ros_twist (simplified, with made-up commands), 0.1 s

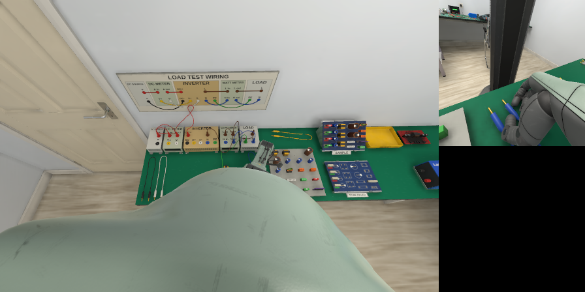R 405 -132 -2, -20 -35 -91, -82 57 -4, 10, tips 22 35 128, 24 77 130, 7 52 89, -14 48 80. Base. Head 15 61. Camera 93 17 1001, 46 12 -88, 26 -97 0

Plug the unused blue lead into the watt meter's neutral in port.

twist: {linear: {x: 0.000, y: 0.000, z: 0.000}, angular: {x: 0.00, y: 0.00, z: 0.00}}
gripper: {position: 0.003}
thumb: {thumb_x: 0.000, thumb_y: 0.000, thumb_z: 0.000}
index: {index_x: 0.000, index_y: 0.000, index_z: 0.000}
middle: {middle_x: 0.000, middle_y: 0.000, middle_z: 0.000}
ring: {ring_x: 0.000, ring_y: 0.000, ring_z: 0.000}
cmd_vel: {linear: {x: 0.000, y: 0.000}, angular: {z: 0.00}}
head: {pan: 0.00, tilt: 0.00}
